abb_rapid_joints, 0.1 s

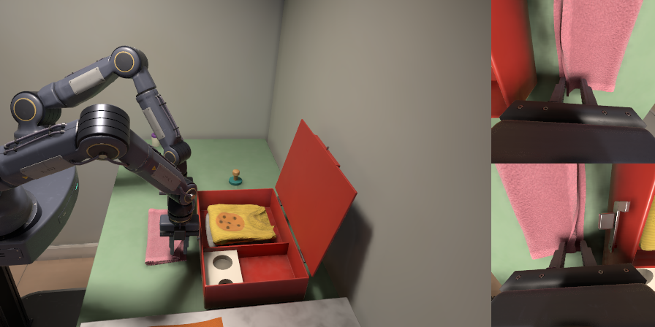R joints 3 62 10 90 -46 42 -49, 497 -135 29, -5 0 -100, 100 0 -5, 28. L joints -13 65 -1 89 -30 38 -52, 487 68 30, -5 0 -100, -100 0 5, 28. Torso joints 577. Base. Camera 510 -936 815, 18 84 -51, 98 -17 7
T_ROB_R: MoveAbsJ [2.8,62.0,9.7,90.0,-45.8,42.1,-49.1], vmax, fine, tool0;
T_ROB_R: g_MoveTo 28.3;
T_ROB_L: MoveAbsJ [-12.7,64.7,-1.2,88.7,-29.5,37.8,-52.1], vmax, fine, tool0;
T_ROB_L: g_MoveTo 27.8;
Set_torso [577.5];
Set_base [0.0,0.0,0.0];

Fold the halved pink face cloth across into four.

T_ROB_R: MoveAbsJ [2.7,60.8,10.1,90.5,-45.3,42.8,-49.2], vmax, fine, tool0;
T_ROB_L: MoveAbsJ [-13.3,63.6,-1.2,89.2,-29.6,38.3,-51.7], vmax, fine, tool0;
